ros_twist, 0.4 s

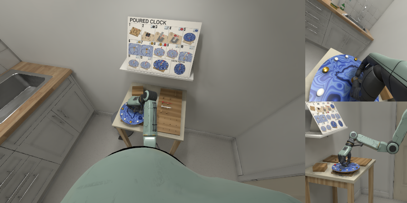R 623 -36 49, 4 3 -100, 70 71 5, 4, tips 22 38 128, 25 69 129, 8 54 76, -14 52 67. Base. Head -17 53. Camera 97 -21 823, 58 -18 -79, -30 -96 0

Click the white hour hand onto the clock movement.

twist: {linear: {x: 0.000, y: 0.001, z: -0.001}, angular: {x: 0.00, y: 0.00, z: 0.00}}
gripper: {position: 0.000}
thumb: {thumb_x: 0.000, thumb_y: 0.000, thumb_z: 0.000}
index: {index_x: 0.000, index_y: 0.000, index_z: 0.000}
middle: {middle_x: 0.000, middle_y: 0.000, middle_z: 0.000}
ring: {ring_x: 0.000, ring_y: 0.000, ring_z: 0.000}
cmd_vel: {linear: {x: 0.000, y: 0.000}, angular: {z: 0.000}}
head: {pan: 0.00, tilt: 0.00}
